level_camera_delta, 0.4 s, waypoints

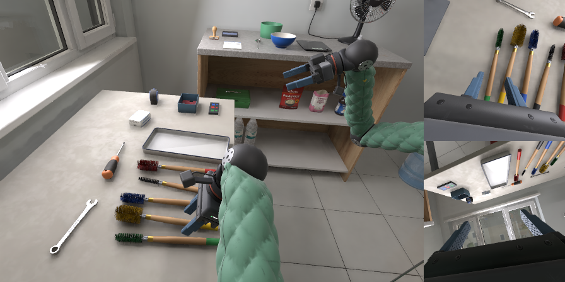R 265 281 737, -88 45 13, -18 -5 -98, 110. L -33 480 336, -53 85 0, 1 0 100, 47. Camera 577, 3 59 81, 100 -4 0

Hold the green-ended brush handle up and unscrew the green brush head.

R500500500500500500500 L478563499500501500490
